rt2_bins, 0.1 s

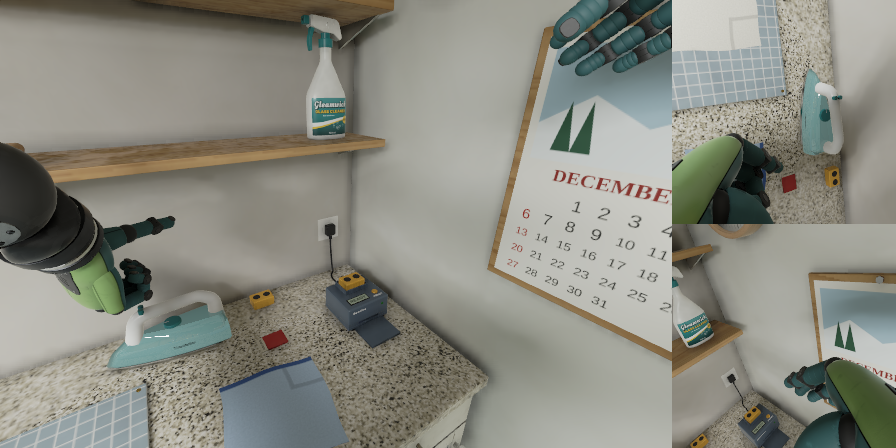R 348 -256 649, 56 48 -67, 67 -74 3, 96, tips 15 -12 123, 21 106 124, 4 106 125, -13 107 122, -28 104 102. L 549 139 402, 84 -45 -31, 4 -52 85, 63, tips 15 8 124, 16 -97 126, 6 -44 75, -10 -40 66, -22 -39 59. Camera 140 -22 607, 89 -22 -40, -24 -97 0

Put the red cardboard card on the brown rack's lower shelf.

0 128 128 128 128 128 128 0 128 128 128 128 128 128 128 128 128 128 128 128 128 128 128 133 124 118 116 131 138 87 128 128 128 128 128 128 128 128 128 128 128 128 128 128 128
